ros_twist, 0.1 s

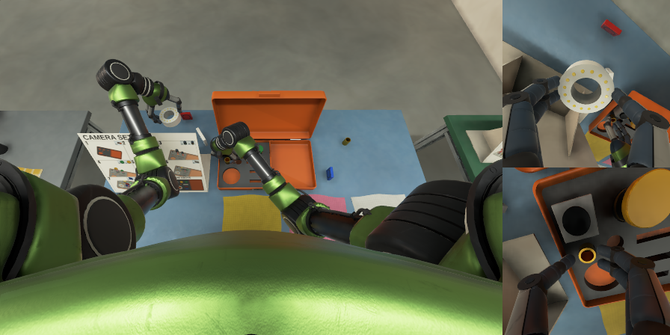R 442 114 58, -1 -4 -100, -15 -99 4, 32, tips 0 -25 145, 12 24 146, -12 24 147. L 575 340 203, 0 -1 -100, 47 -88 0, 72, tips 0 45 145, 12 -44 146, -12 -44 146. Base. Head 0 69. Camera 90 2 854, 36 0 -93, 0 -100 0

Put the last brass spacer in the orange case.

right_twist: {linear: {x: -0.050, y: -0.130, z: 0.067}, angular: {x: 0.08, y: 0.00, z: -0.17}}
right_gripper: {position: 0.035}
right_thumb: {thumb_x: 0.000, thumb_y: 0.000, thumb_z: 0.000}
right_index: {index_x: 0.000, index_y: 0.000, index_z: 0.000}
right_middle: {middle_x: 0.000, middle_y: 0.000, middle_z: 0.000}
left_twist: {linear: {x: 0.000, y: 0.000, z: 0.000}, angular: {x: 0.00, y: 0.00, z: 0.00}}
left_gripper: {position: 0.057}
left_thumb: {thumb_x: 0.000, thumb_y: 0.000, thumb_z: 0.000}
left_index: {index_x: 0.000, index_y: 0.000, index_z: 0.000}
left_middle: {middle_x: 0.000, middle_y: 0.000, middle_z: 0.000}
cmd_vel: {linear: {x: 0.000, y: 0.000}, angular: {z: 0.00}}
head: {pan: 0.00, tilt: 0.00}
